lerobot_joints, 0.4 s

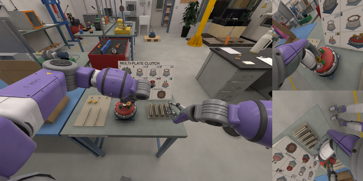R joints 89 57 -108 128 49 -43 -125, 410 -91 1021, 75 57 -33, -36 -6 -93, 14, tips 14 23 124, 24 50 125, 7 52 125, -10 43 56. L joints 86 31 -102 110 54 -108 146, 404 147 984, 0 0 -100, -42 -91 0, 28, tips 15 -25 124, 24 -69 126, 6 -68 125, -10 -41 66. Torso joints 540. Base. Head 14 45. Camera 82 20 1437, 69 17 -70, 24 -97 0
{"right_j1.pos": 89.0, "right_j2.pos": 57.3, "right_j3.pos": -108.2, "right_j4.pos": 128.0, "right_j5.pos": 48.8, "right_j6.pos": -43.5, "right_j7.pos": -125.1, "right_grip.pos": 14, "right_thumb_x.pos": 13.5, "right_thumb_y.pos": 22.7, "right_thumb_z.pos": 123.8, "right_index_x.pos": 24.2, "right_index_y.pos": 50.3, "right_index_z.pos": 125.3, "right_middle_x.pos": 6.9, "right_middle_y.pos": 52.2, "right_middle_z.pos": 125.3, "right_ring_x.pos": -10.3, "right_ring_y.pos": 42.9, "right_ring_z.pos": 55.8, "left_j1.pos": 85.9, "left_j2.pos": 31.4, "left_j3.pos": -101.8, "left_j4.pos": 110.3, "left_j5.pos": 54.3, "left_j6.pos": -108.2, "left_j7.pos": 145.8, "left_grip.pos": 29, "left_thumb_x.pos": 15.1, "left_thumb_y.pos": -25.1, "left_thumb_z.pos": 124.4, "left_index_x.pos": 23.7, "left_index_y.pos": -68.6, "left_index_z.pos": 125.5, "left_middle_x.pos": 6.2, "left_middle_y.pos": -68.1, "left_middle_z.pos": 125.3, "left_ring_x.pos": -9.9, "left_ring_y.pos": -40.5, "left_ring_z.pos": 66.0, "t1.pos": 539.6, "forward.pos": 0.0, "left.pos": 0.0, "turn_left.pos": 0.0, "pan.pos": 13.8, "tilt.pos": 44.6}

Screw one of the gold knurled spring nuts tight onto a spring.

{"right_j1.pos": 89.0, "right_j2.pos": 57.3, "right_j3.pos": -108.2, "right_j4.pos": 128.0, "right_j5.pos": 48.8, "right_j6.pos": -43.5, "right_j7.pos": -125.1, "right_grip.pos": 14, "right_thumb_x.pos": 13.4, "right_thumb_y.pos": 22.9, "right_thumb_z.pos": 123.9, "right_index_x.pos": 24.2, "right_index_y.pos": 49.9, "right_index_z.pos": 126.5, "right_middle_x.pos": 6.8, "right_middle_y.pos": 52.4, "right_middle_z.pos": 125.2, "right_ring_x.pos": -10.2, "right_ring_y.pos": 42.5, "right_ring_z.pos": 55.8, "left_j1.pos": 86.0, "left_j2.pos": 31.5, "left_j3.pos": -102.0, "left_j4.pos": 110.5, "left_j5.pos": 54.1, "left_j6.pos": -108.0, "left_j7.pos": 145.4, "left_grip.pos": 7, "left_thumb_x.pos": 15.2, "left_thumb_y.pos": -31.6, "left_thumb_z.pos": 124.4, "left_index_x.pos": 23.8, "left_index_y.pos": -60.3, "left_index_z.pos": 125.6, "left_middle_x.pos": 6.2, "left_middle_y.pos": -61.5, "left_middle_z.pos": 125.3, "left_ring_x.pos": -9.9, "left_ring_y.pos": -40.5, "left_ring_z.pos": 65.5, "t1.pos": 539.6, "forward.pos": 0.1, "left.pos": 0.0, "turn_left.pos": 0.0, "pan.pos": 13.8, "tilt.pos": 44.6}
